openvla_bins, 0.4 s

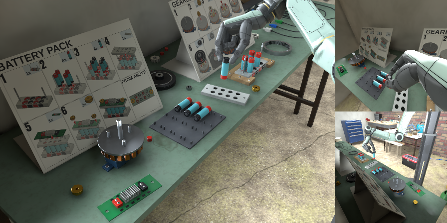R 183 -165 1018, -28 96 0, -90 -26 36, 6, tips 20 39 149, 21 74 150, 8 54 76, -13 51 67. Base. Camera 642, -1 -80 -60

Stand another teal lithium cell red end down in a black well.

166 81 174 128 154 147 0 128 128 128 128 128 128 128 128 128 128 128 128 128 128 128
